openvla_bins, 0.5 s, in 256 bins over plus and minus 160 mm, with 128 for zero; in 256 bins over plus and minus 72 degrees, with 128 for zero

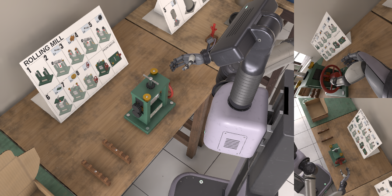R 129 -129 1480, -67 57 -48, -69 -23 69, 56, tips 13 5 105, 18 73 105, 3 74 105, -10 73 102. Base. Camera 1241, 0 -59 -81

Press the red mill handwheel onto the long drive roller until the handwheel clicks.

done
